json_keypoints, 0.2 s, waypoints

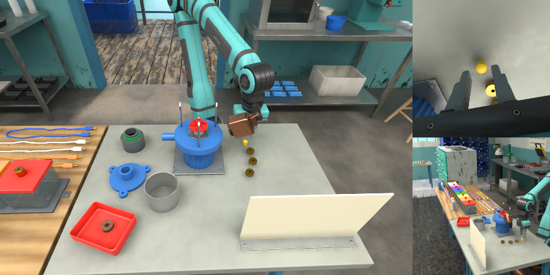R 313 122 44, 0 0 -100, 0 100 0, 32. Camera 927 -60 582, -75 4 -66, 4 100 2
{"arm": {"points": [313.4, 121.9, 164.4, 313.1, 96.0, 44.4, 313.1, 147.6, 44.4]}}

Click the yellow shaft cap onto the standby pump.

{"arm": {"points": [313.9, 121.8, 142.6, 313.5, 95.8, 22.6, 313.5, 147.5, 22.6]}}
